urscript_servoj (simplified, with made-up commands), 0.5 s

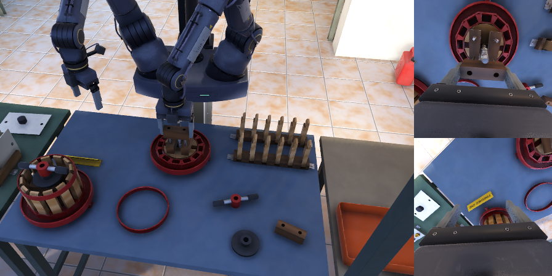R joints -18 13 -31 109 -16 58 31, 393 -310 247, -1 0 -100, 56 83 0, 100. L joints -39 48 -11 96 -13 47 35, 430 -20 149, 0 1 -100, 10 100 0, 87. Torso joints 570. Base. Camera 1242 119 931, -71 -3 -70, -5 100 0
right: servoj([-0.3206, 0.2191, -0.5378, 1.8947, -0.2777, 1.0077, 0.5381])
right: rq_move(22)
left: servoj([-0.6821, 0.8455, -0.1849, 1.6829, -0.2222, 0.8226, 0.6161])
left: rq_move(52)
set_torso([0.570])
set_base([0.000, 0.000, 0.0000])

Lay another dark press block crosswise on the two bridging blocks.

left: servoj([-0.6753, 0.8498, -0.1865, 1.6908, -0.2231, 0.8075, 0.6138])
left: rq_move(75)
set_base([0.000, 0.000, -0.0001])
